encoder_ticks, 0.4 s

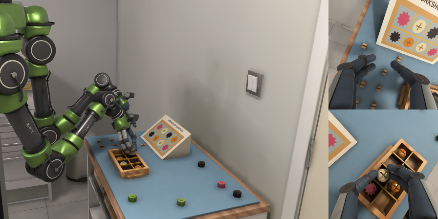R joints -51 15 111 -16 -89 149, 471 95 71, 38 -38 -84, -44 -88 19, 22, tips 0 -21 146, 12 16 146, -12 20 147. L joints 27 -4 138 46 -98 109, 469 315 100, 43 10 -90, 51 -85 15, 32, tips 0 25 145, 12 -24 146, -12 -24 147. Torso joints 514. Base. Camera 441 -1228 683, 11 94 -31, 99 -10 5
1467,2222,3307,1864,1034,3741,22,0,-21,146,12,16,146,-12,20,147,2356,2004,3617,2573,935,3286,32,0,25,145,12,-24,146,-12,-24,147,514,0,0,2048

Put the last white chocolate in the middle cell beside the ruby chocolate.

1465,2212,3301,1860,1046,3751,18,0,-19,145,12,16,147,-12,17,146,2356,2004,3617,2574,935,3286,32,0,25,145,12,-24,146,-12,-24,147,514,0,0,2048
